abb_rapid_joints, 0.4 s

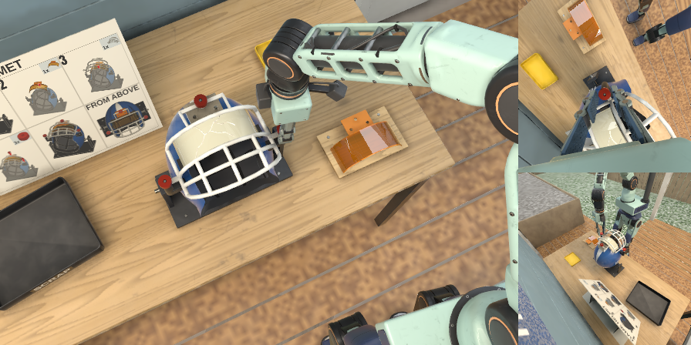R joints -1 36 30 99 -23 50 -42, 496 204 1001, 0 1 -100, -99 12 0, 32. Torso joints 434. Base. Camera 115 367 1976, 30 -9 -95, -29 -96 0
MoveAbsJ [-1.0,36.4,30.2,99.5,-22.6,49.8,-42.1], vmax, fine, tool0;
g_MoveTo 31.5;
Set_torso [433.7];
Set_base [0.0,0.0,0.0];

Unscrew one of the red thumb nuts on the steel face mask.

MoveAbsJ [-7.1,34.6,21.8,99.7,-16.3,48.3,-12.4], vmax, fine, tool0;
g_MoveTo 0.0;
Set_base [0.0,-0.2,0.0];
